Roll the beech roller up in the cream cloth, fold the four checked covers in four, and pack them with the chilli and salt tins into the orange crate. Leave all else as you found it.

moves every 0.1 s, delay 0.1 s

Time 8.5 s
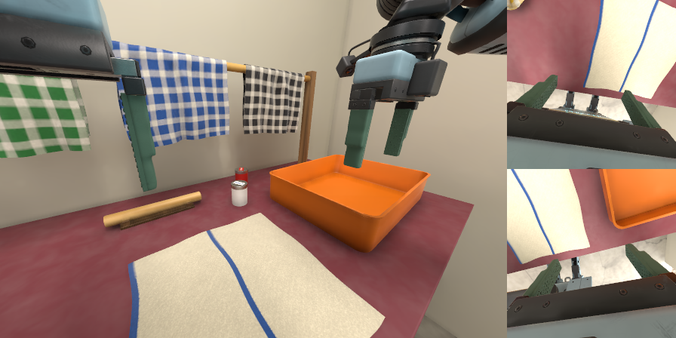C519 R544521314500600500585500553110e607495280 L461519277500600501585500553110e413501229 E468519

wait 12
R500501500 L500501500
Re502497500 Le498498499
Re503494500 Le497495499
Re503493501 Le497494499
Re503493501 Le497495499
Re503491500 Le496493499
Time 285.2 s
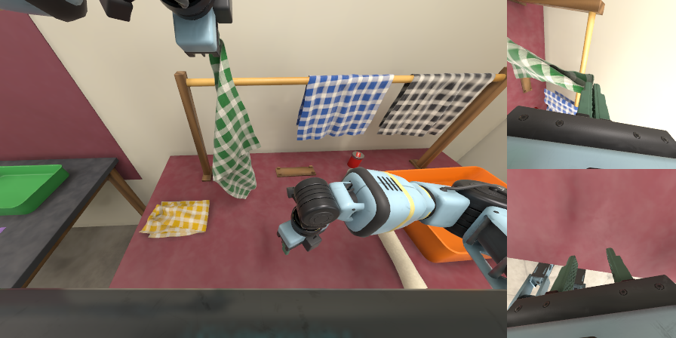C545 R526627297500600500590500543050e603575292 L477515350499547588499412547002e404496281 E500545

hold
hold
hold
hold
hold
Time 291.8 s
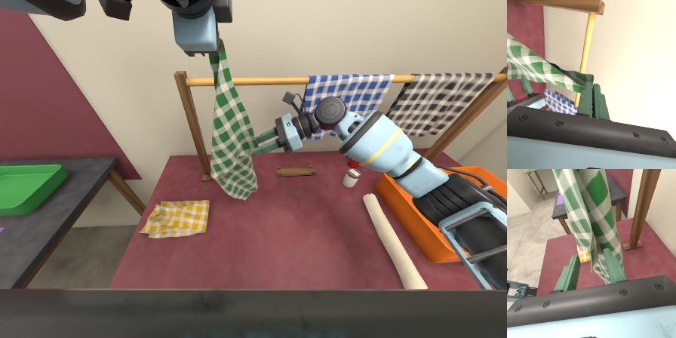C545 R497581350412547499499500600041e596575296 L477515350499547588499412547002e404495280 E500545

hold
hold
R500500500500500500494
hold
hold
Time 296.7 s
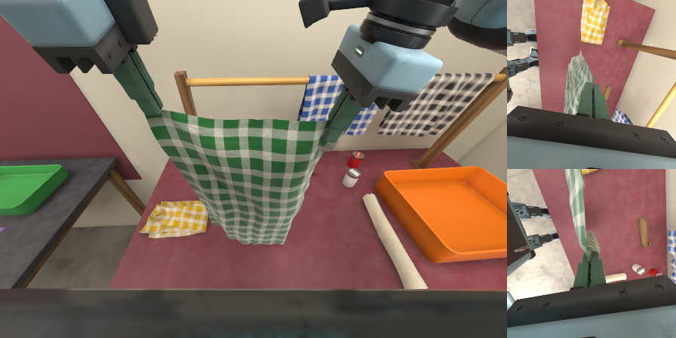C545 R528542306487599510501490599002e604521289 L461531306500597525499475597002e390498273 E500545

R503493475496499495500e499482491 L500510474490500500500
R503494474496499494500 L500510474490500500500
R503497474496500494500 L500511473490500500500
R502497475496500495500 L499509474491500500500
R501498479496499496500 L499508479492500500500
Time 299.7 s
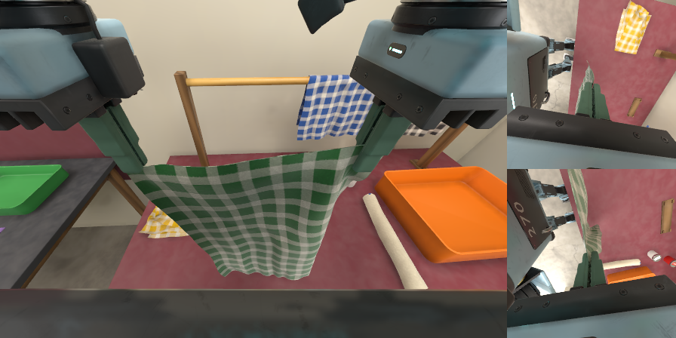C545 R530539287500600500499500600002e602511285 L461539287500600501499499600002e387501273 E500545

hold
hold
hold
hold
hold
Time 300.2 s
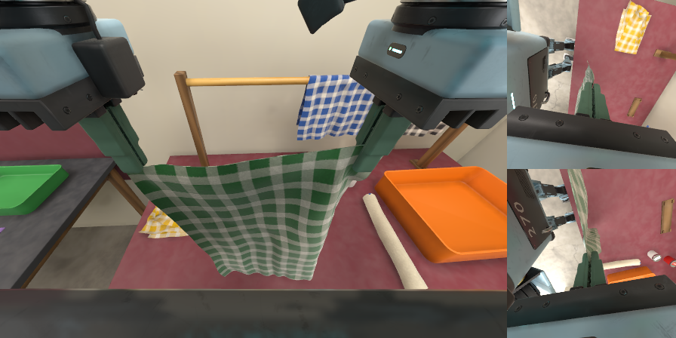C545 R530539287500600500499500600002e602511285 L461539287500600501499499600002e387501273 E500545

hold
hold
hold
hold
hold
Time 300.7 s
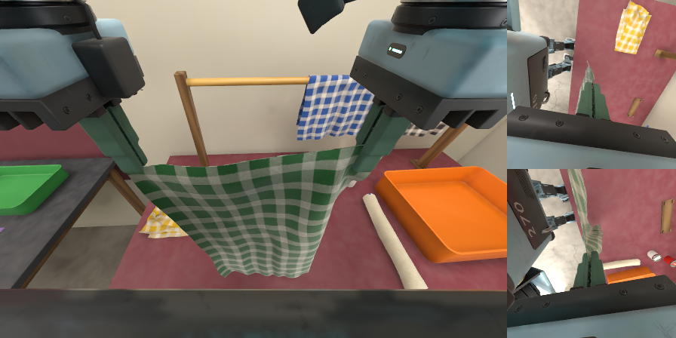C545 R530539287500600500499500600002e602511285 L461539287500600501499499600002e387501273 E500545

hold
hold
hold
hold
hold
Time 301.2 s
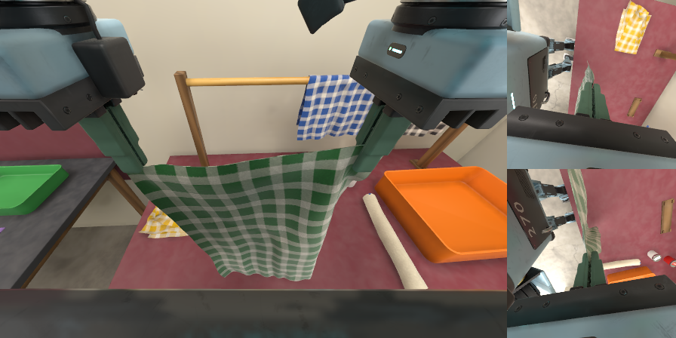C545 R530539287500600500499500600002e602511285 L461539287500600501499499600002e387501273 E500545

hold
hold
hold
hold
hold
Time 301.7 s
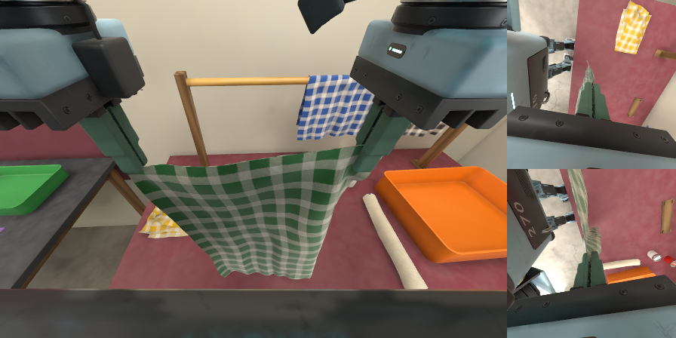C545 R530539287500600500499500600002e602511285 L461539287500600501499499600002e387501273 E500545

hold
hold
hold
hold
R500502500 L500501500
R500505500
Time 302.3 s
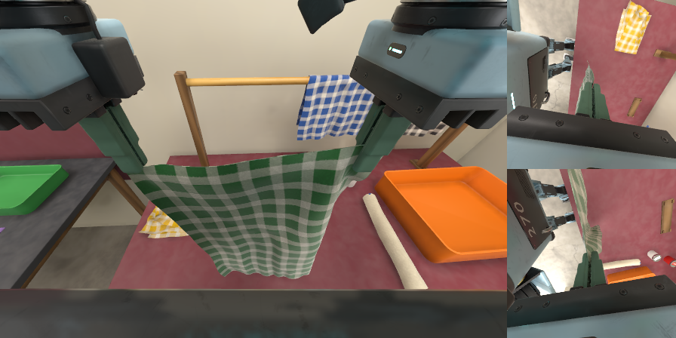C545 R530539287500600500499500600002e602511285 L461539287500600501499499600002e387501273 E500545

R500507500 L500502500
R500509500 L500503500
R500510499 L499503500
R500510499 L499503500
R500509500 L500503500
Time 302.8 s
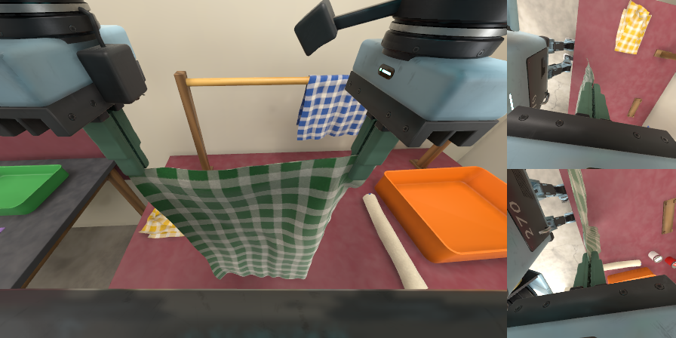C545 R530544287500600500499500600002e603513286 L460540287500600501499499600002e386501273 E500545

R500509500 L500503500
R500507500
R500505500 L500501500
R500503500 L500501499
hold
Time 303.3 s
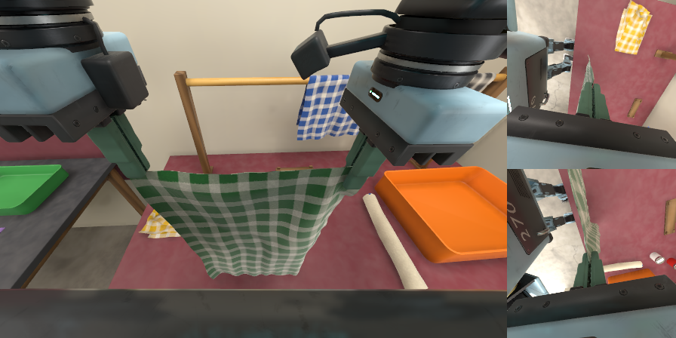C545 R530547287500600500499500600002e603515286 L461541287500600501499499600002e386502274 E500545

L500500500
hold
hold
hold
hold
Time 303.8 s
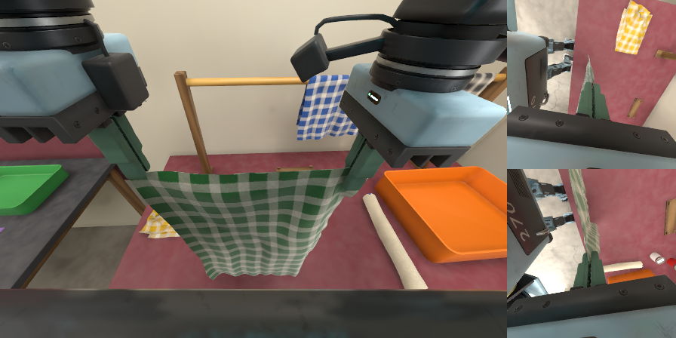C545 R530548287500600500499500600002e603515287 L461542287500600501499499600002e386502274 E500545

hold
hold
hold
hold
hold
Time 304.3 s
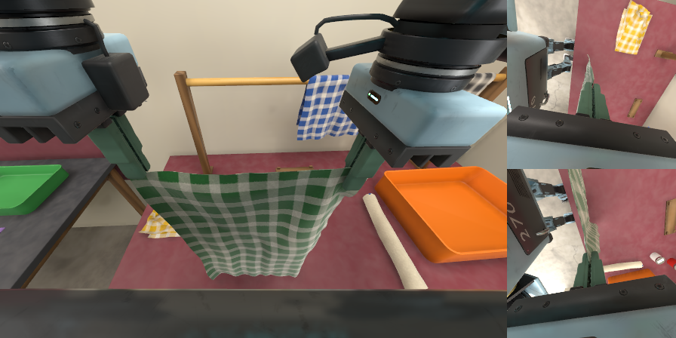C545 R530548287500600500499500600002e603515287 L461542287500600501499499600002e386502274 E500545

hold
hold
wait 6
R500500500500504499500
R501500500501508498500
R501500500501512497500e498491496
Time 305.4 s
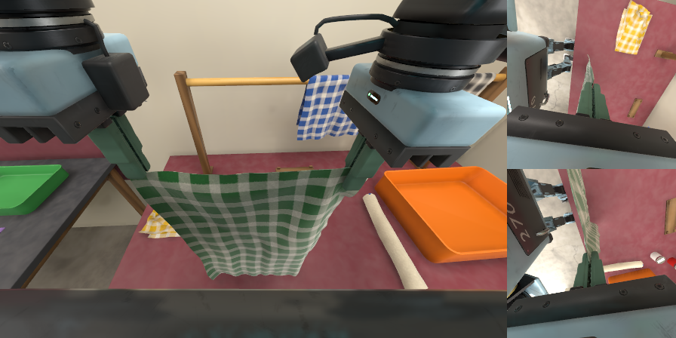C545 R530548287501600500501500600002e603514287 L461542287500600501499499600002e386502274 E500545

R500500500502515497500
R500500501502516496500
R500500501501516496500
R500500500501516497500
R500500500502516497500
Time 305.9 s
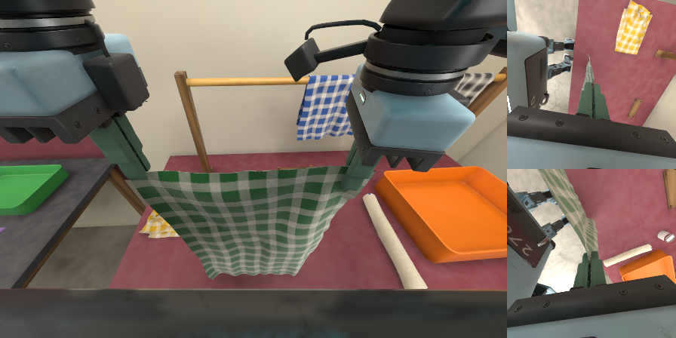C545 R530548288507600502527497596002e601510285 L461542287500600501499499600002e386502274 E500545

R501500500502516496500
R501500500502516496500
R500500500502517496500e493489496
R500499500501516497500
R500499500501512498500
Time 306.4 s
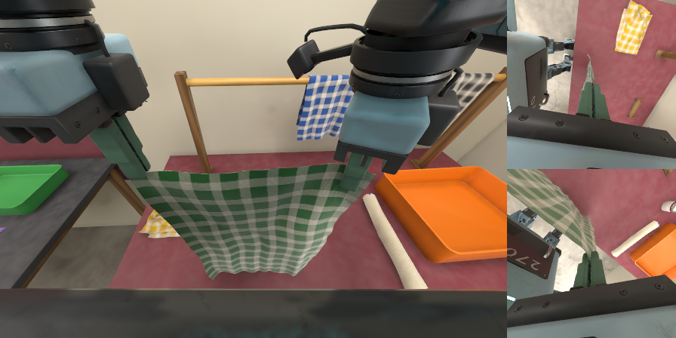C545 R530548288515599502555490583002e598505284 L461542287500600501499499600002e386502274 E500545

R500501500501508498500
hold
R500500500500502500500
R501499500500501500500
hold
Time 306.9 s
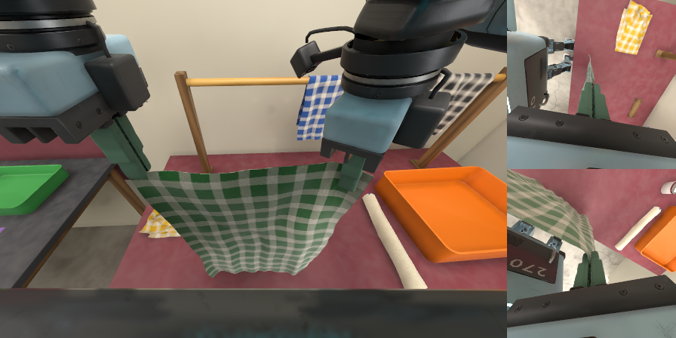C545 R530548288517598501565488575002e597503283 L461542287500600500499500600002e386502274 E500545

R500500500
hold
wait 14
R500503502 L500503502
R500507504 L500507504
R500511507 L500511507
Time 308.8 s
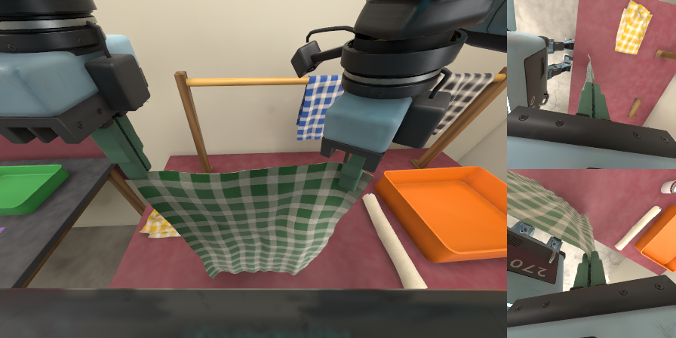C545 R530549288518598501565488575002e597504284 L461543287500600500499500600002e386502275 E500545

R500513509 L501513510e500504504
R500514511 L501514511e500504504
R500514513 L500514512e501506506
R500514515 L500514514e501508508
R500514516 L500514517e500508508
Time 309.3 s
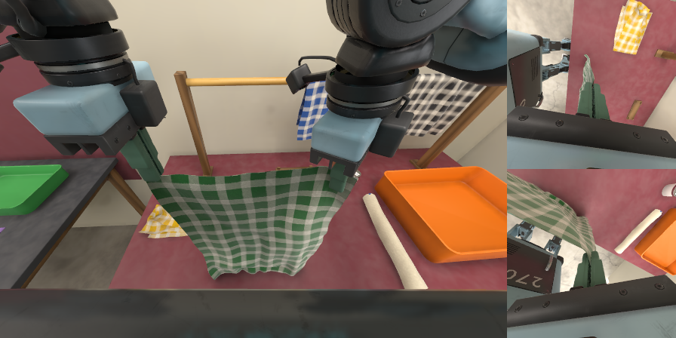C545 R530555293518598500565488575002e597508286 L461549292500600500499500600002e386504276 E500545

R499515517 L500515518e500507507
R499516518501499500500e500507505 L500517518
R500517519 L500518519501500499500
R500517520502499501500 L500517519502500499500
R499520521501499501500 L500520520502500500500
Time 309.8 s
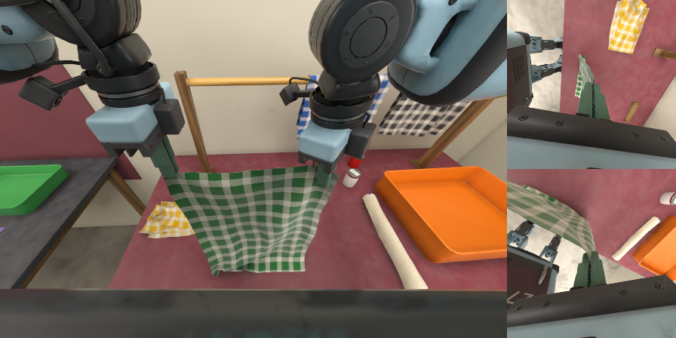C545 R530564304518598501565487575002e596514291 L461558303500600501499499600002e387510281 E500545

R500520521502498501500 L500520521
R500521521 L500521522502500500500
R500521522502499501500 L500521522
R499521521502498501500 L500521521502500500500
R499520521502498501500 L500520520502500500500
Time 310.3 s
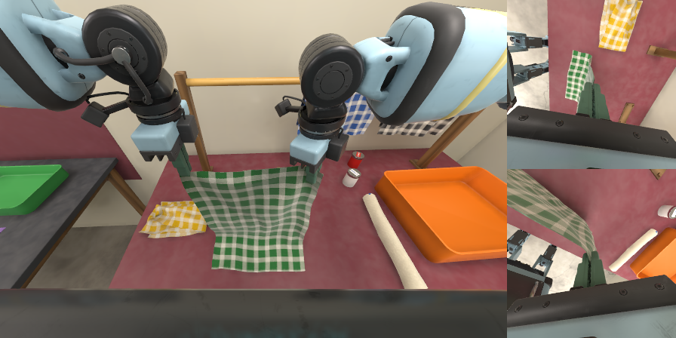C545 R530576315516599504563486577002e596521294 L460570314500600504499496600002e389516287 E500545

R500520521501497501500 L500520520502500500500
R500521521501497501500e497509505 L500520521
R500521521501496501500 L500521521501500500500e505507507
R500520521502496501500 L500522521502500500500e505508507
R500520521502496501500 L500521521
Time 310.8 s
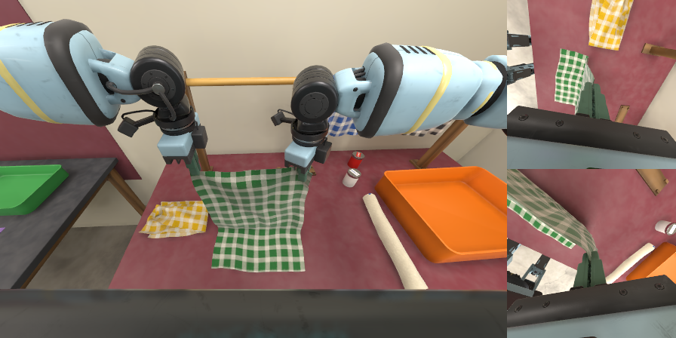C545 R530587326514599507558486580002e594527297 L460581326500600507499493600002e391521291 E500545

R499521521501496501500 L500521520
R499521520501497501500 L500520520502500500500
R500520519501497501500 L500521520
R500520518501496502500 L500520518
R500519517501496502500 L500519517502500500500
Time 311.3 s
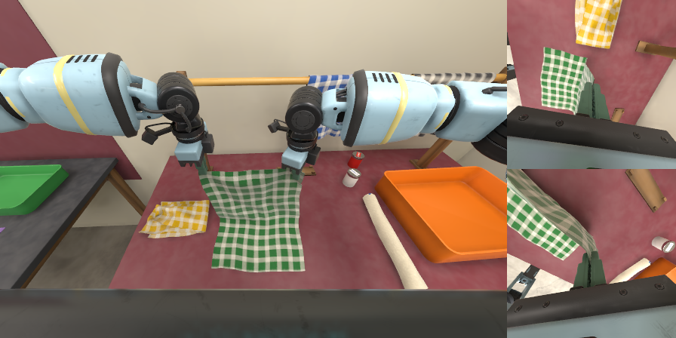C545 R530597336512599509554486583002e592533300 L460591336500600509499491600002e394527294 E500545

R500519516502496501500 L501519516
R499519515502495501500 L500519515
R499518515501495501500 L500519514501500499500
R500518514501495501500 L500517513502500499500
R500517513501496501500 L500517512502500500500
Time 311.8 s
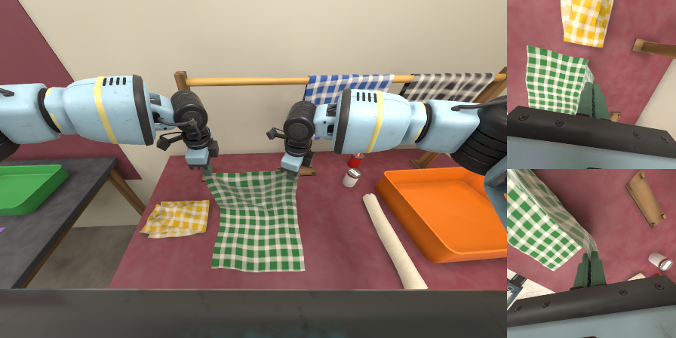C545 R530608346509599512546485587002e590541302 L460603345500599512499488599002e397534298 E500545

R500516511501496500500e495506502 L500516511
R500513509501496500500 L500513509501500500500
R499509506501497501500 L500509506
hold
L500501501
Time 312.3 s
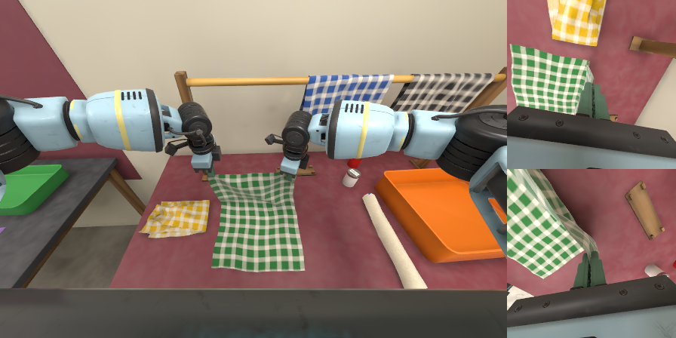C545 R530616351507599514541484590002e589545303 L460610350500599514499486599002e399538300 E500545

R500499500
hold
hold
hold
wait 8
R501504497501498500500 L501504497501500500500
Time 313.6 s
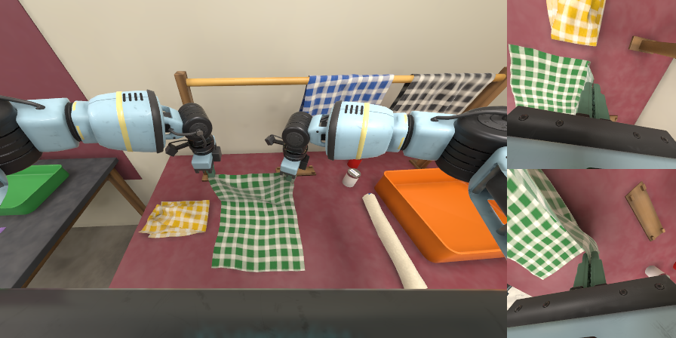C545 R530616351507599514541484590002e589544303 L460610350500599514499486599002e399538300 E500545

R501509493502497500500 L501509493503500500500
R501514488503496500500 L502514488504500500500e495500498
R502516485504494500500 L502517485504500500500
R502517483504494500500 L502518483504500500500
R502517482504494500500 L502518482505500500500
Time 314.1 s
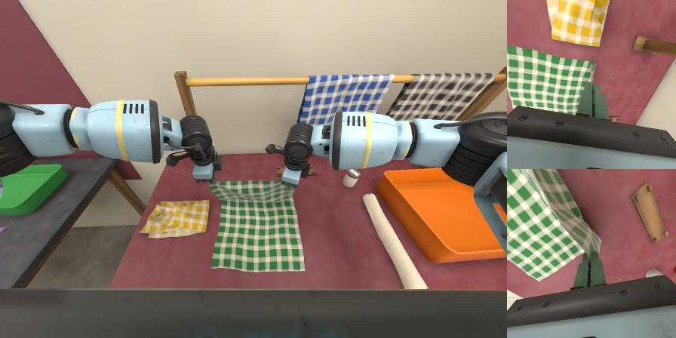C545 R530621347506598519535480592002e592546302 L461615346500598519499481598002e398538299 E500545

R502517481505494500500 L501519480505500500500
R503517479505494500500e510505495 L502519479505500500500
R502517478504494500500e509505496 L502518478505500500500
R502517478504493500500e508507496 L502517477505500500500
R502517477505493500500e509509496 L502519476505500500500
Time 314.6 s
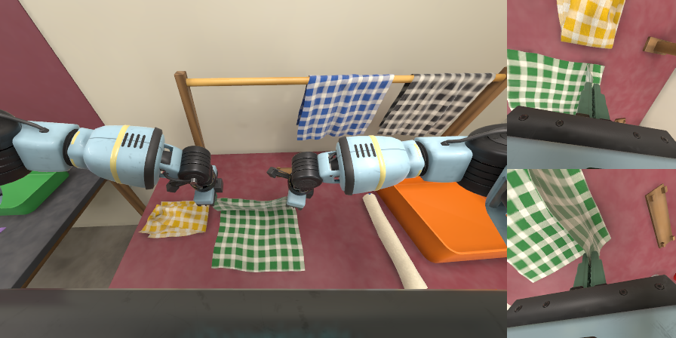C545 R531631335503596529523471593002e599551299 L462626334499596529499471596002e395543299 E500545

R502516477505494500500e508510496 L502517477505500499500
R502517477505494500500e506511496 L502518477505500500500
R502516479505494500500 L502517478505500500500
R502515479505495499500 L502517478505500500500
R503516479505496498500 L502518478505500500500
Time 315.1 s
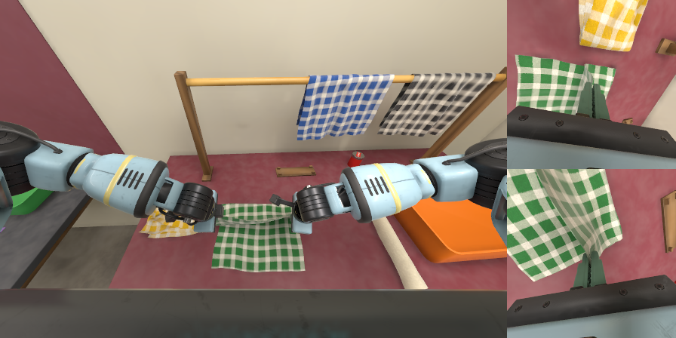C545 R532639324500593538513463592002e602555297 L463635323500593537499463593002e395549299 E500545

R502516480505496498500 L502517478506500500500
R502516480505496498500 L502517478506500500500e507519503
R501515480505496498500 L502517479505500500500e509519502
R502514481505496498500 L502516480505500500500e508521501
R501512483505496498500 L502515481505500500500e508521500
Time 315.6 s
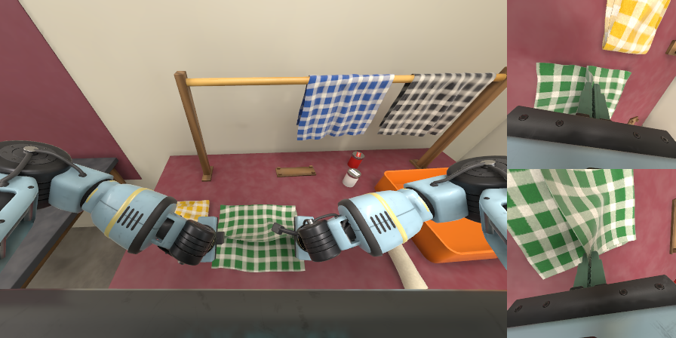C545 R533648313500589546505454589002e601564296 L464644311499589546499454589002e398560300 E500545

R501512483505496498500e500520496 L501515482505500500500e508521500
R500510485504497499500e504523492 L501512484504500500500e507519500
R501510485502499500500 L501512484502500500500e506518499
R501508487502500500500 L501511485502500500500e506516499
R501507488502500500500 L500510486502500500500e506514498
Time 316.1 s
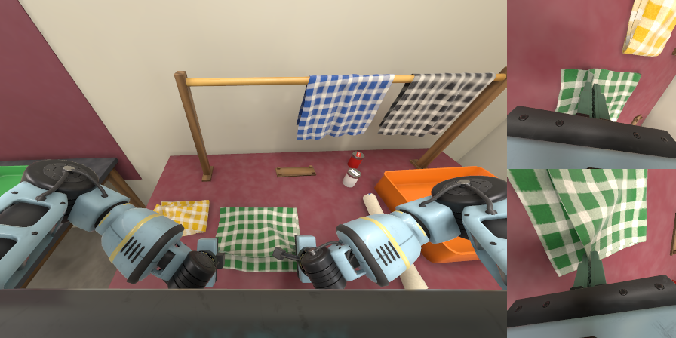C545 R534654304500585553499447585002e601574293 L465652302499585553499447585002e402570300 E500545

R500506491 L500507490
R500503495501500500500 L500505494501500500500
R501502497 L500503497
L500501499
R500500500
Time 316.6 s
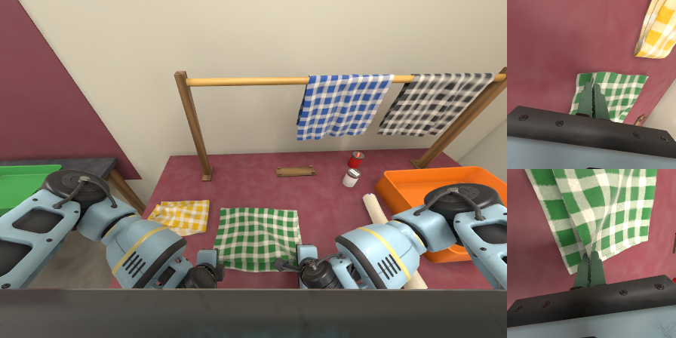C545 R534657300500584555499445584002e601578292 L465656297499584555499445584002e405576299 E500545

hold
hold
hold
R500500499e503504497 L500500499
R501501497e505508494 L501501497
R502501495e506509493 L501502495
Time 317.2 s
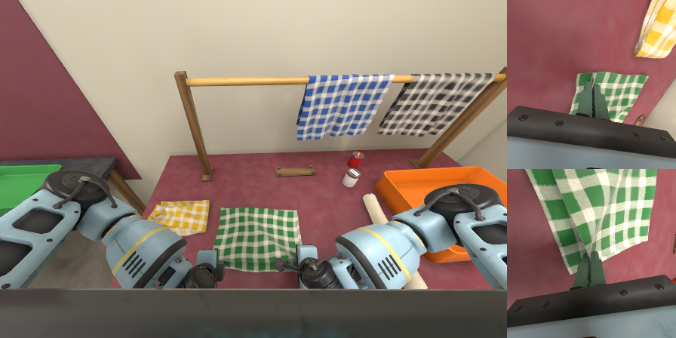C545 R534657300500584554499446584002e601579292 L465656297499584555499445584002e405576299 E500545

R502501494e505508493 L502502495
R502501494 L502503494
R502501494 L501503494e506503501
R501502494 L501502495e506501502
R501501496500500500520 L501501498500500500520e504499502
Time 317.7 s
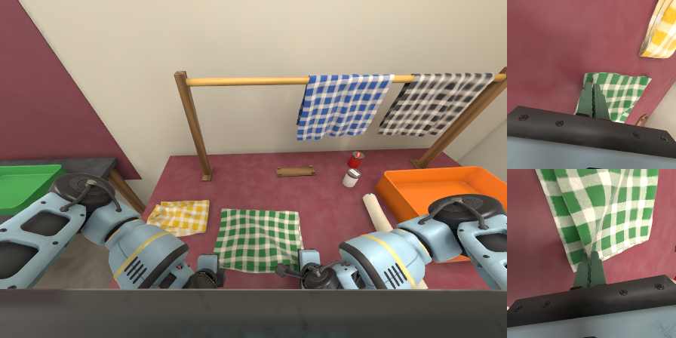C545 R535657297500584555499445584002e603582289 L466657294499584555499445584002e407578299 E500545

L500500499
R500499499 L500499499
R500497499 L500498498
R500496497 L500497497
R500495496 L500496496
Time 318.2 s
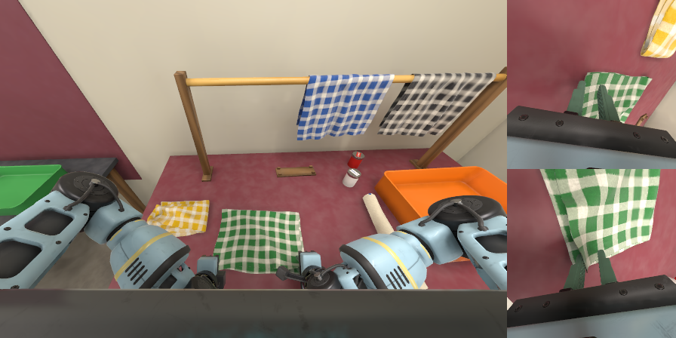C545 R535657296500584554499446584022e603582288 L466657293499584555499445584022e408578300 E500545

R500494495 L500493494
R500489493 L500489493
R501485492500500500506 L500485493500500500506
R502484493497501501500 L499483496497501501500
R503485494493503501510 L498483502493503501511
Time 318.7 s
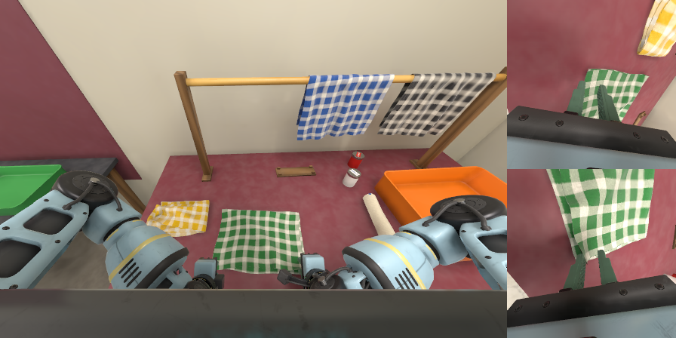C545 R536652292500584554499446584028e604582288 L466652289500584554499446584027e408577300 E500545

R505483494489505502500 L496481507489505502500
R505480494487506502506 L495479509487506503507
R504481496487508503500 L495479511488508504500e484457500
R503484498488511503506 L495481513490511504505e486460498
R503485499490512502500 L495483515492512503500e486464496
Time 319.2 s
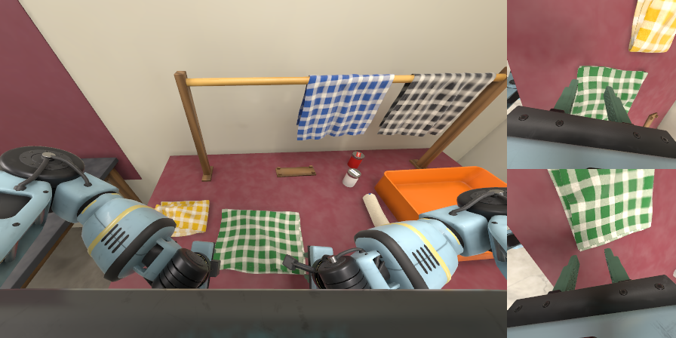C545 R538643289500593537510463592044e610574287 L464641293500593538510462592045e400560301 E500545

R502486499490513502506 L494485516492513503506
R501485500491513502500 L494485518493513503500
R501486501491513502506 L495486519493513503506
R502489502490513502500 L494488520493513503500
R501491504490513502505e504489499 L494489521493513503505
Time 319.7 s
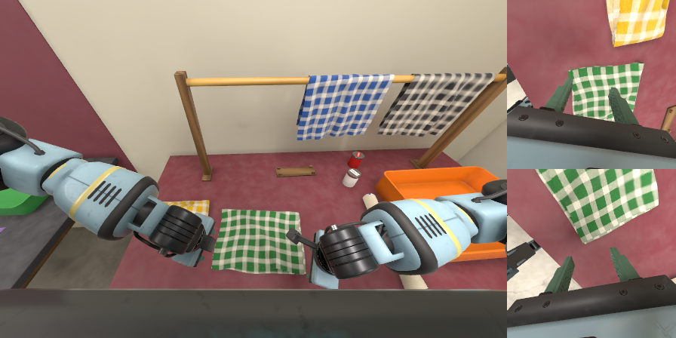C545 R539634289503598518536483592062e613567287 L461632303502597522536479591062e393540297 E500545

R500492505491513502500e503491500 L494491522493513504500
R500493506491512502503 L494493523493512503503
R500497505493510502500 L495497519494510502500
R500498504495507501500 L497497514496507501500
L499499507498504501500
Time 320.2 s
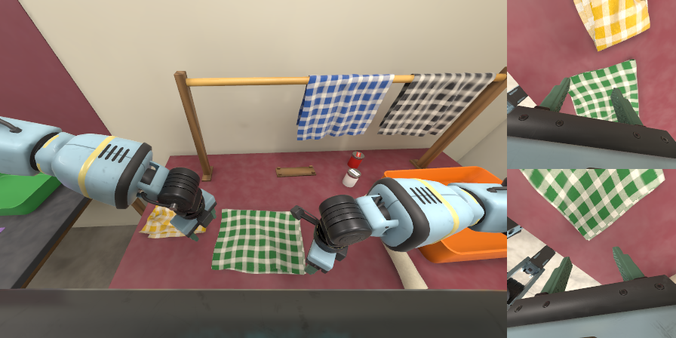C545 R539630291501600503554497584070e614564286 L458628313501599511554491584070e392535296 E500545

R500500501499501500500
hold
hold
hold
hold
R495500500500504500500 L507501506500504500500
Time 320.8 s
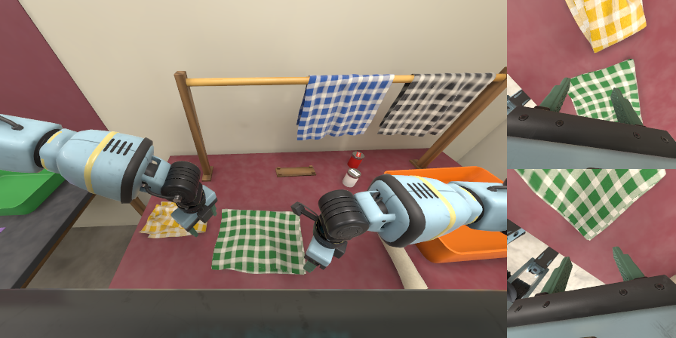C545 R539630292501600500557500582070e615564286 L458628315500600509557493582070e393535296 E500545

R489500500500508500500 L515502513499508501500
R483502501500511500500 L523504520499511501500
R480504501500514500503 L529506523498514500503
R479505501500516500500 L530508523498516500500e532508514
R479506501500516500500 L529508523499516501500
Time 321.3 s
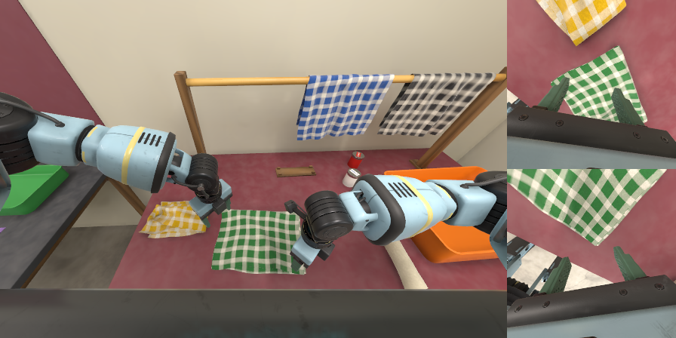C545 R531632292501600500571500570073e608567291 L468630324501600506571495570073e402538301 E500545

R479507501500516500500 L528509521499516501500
R479509501500516500500 L527511519498516500500
R479510503500515500500 L525511518498516500500
R480511503500515500503 L524512516499516500503
R481511502501516500500e481510506 L523513513499516500500
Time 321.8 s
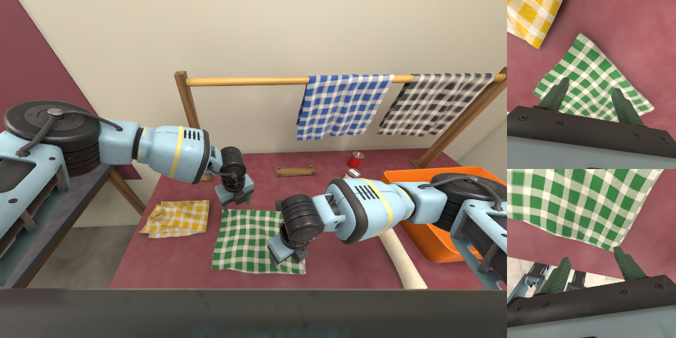C545 R520636293501600500589500546073e597574296 L483635335500600502589499546075e418545307 E500545

R481511502500516501500e482510505 L522514511499515500500
R481512503500514501500 L521514509499514500500
R481514503500512500500 L520516508499513500500
R482517503500511500500 L518517507500512500500
R483520503500511500500 L517520506500511500500
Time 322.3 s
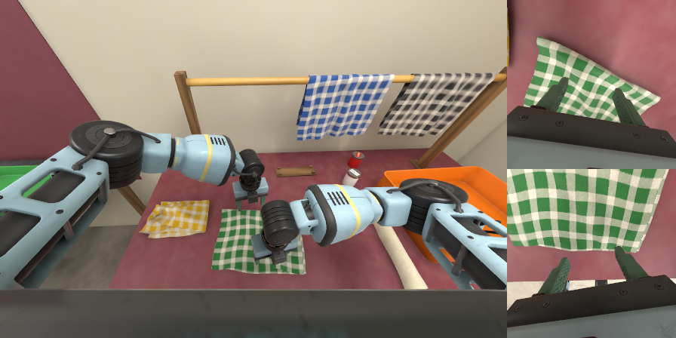C545 R509643295500600500598500521076e587580298 L494643340500600500598500521076e432554308 E500545

R483522503500511500500 L516522505501511500500
R484523504501511500500 L515522504501510500500
R487519504501508500500 L511519503501508500500
R491513502500505501500 L508513501500506500500
R495506501500503501500 L504506500
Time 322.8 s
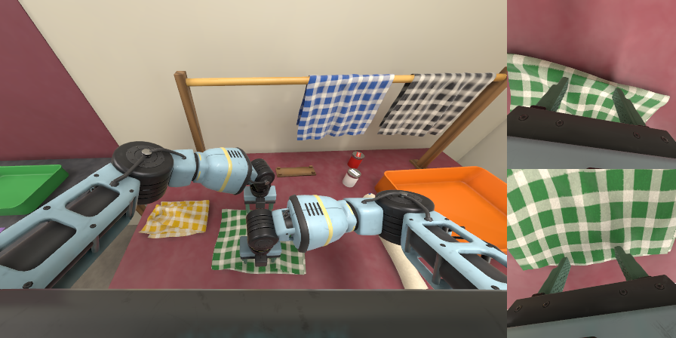C545 R501654297501600500600499503076e578588297 L502654342500600500600500503076e443564307 E500545

hold
L500500501
hold
R501501500 L500501500
R501504499 L500503500
R501507498 L499506501
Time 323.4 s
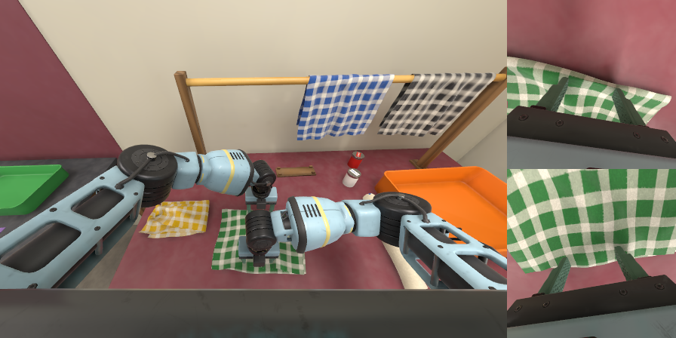C545 R501655297500600500600500501076e577589297 L502655342500600500600500501076e444566306 E500545

R501509498 L499509501
R501510499e499501499 L500510500
R500509499 L500509500
R500506499 L499507500
R500505499 L500505500
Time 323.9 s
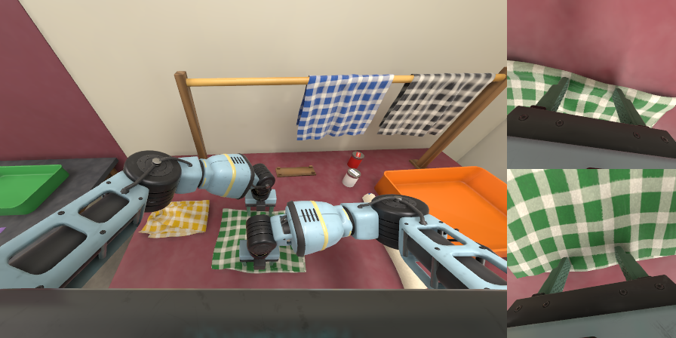C545 R501660296500600500600500501076e577591296 L502660343500600500600500501076e445569306 E500545

R500504500 L500503500
R500503500
hold
R500503500
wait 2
R500503500500500500492 L500503500500500499492
hold
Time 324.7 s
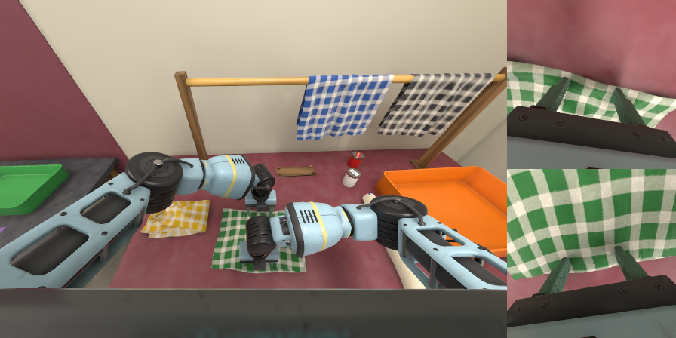C545 R501661296501600500600499501076e577591296 L502660343500600500600500501076e446569306 E500545

hold
hold
R500503500500500501490 L501503500500500500490
hold
hold
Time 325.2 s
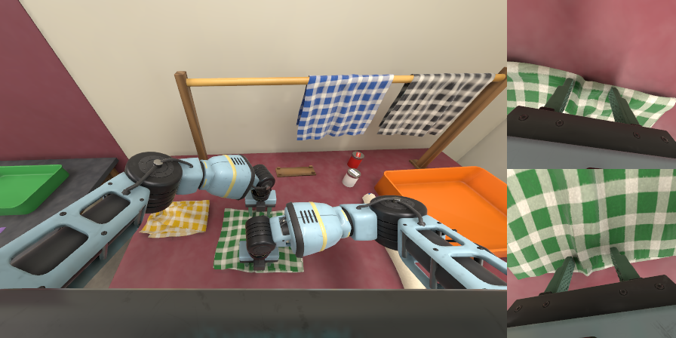C545 R501661296501600501600499501059e577591296 L502660343500600500600500501059e446569306 E500545

hold
R500503500500500500491 L500503500500500499492
hold
L500503500500500500497
hold
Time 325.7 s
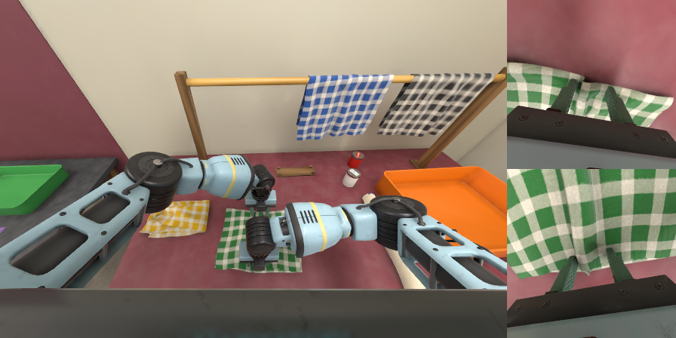C545 R501661296501600501600499501050e576591296 L502660343500600500600500501048e446569306 E500545

R500503500499500501490 L500503500500500500493
hold
hold
hold
R500503500500500500492 L499503500500500500490
hold
